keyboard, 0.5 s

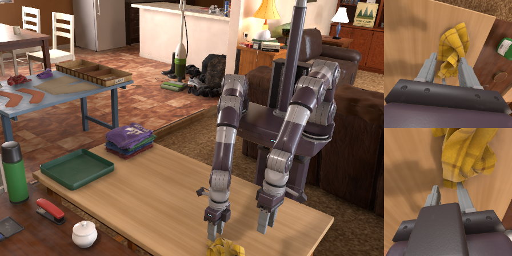R 125 874 1053, 0 100 0, -59 0 -80, 38. L 271 747 947, -8 99 -11, -60 -14 -78, 47. Base. Camera 1711, 2 40 91, 100 -5 0

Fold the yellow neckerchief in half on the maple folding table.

R> a6 f15 s9 e8 x8
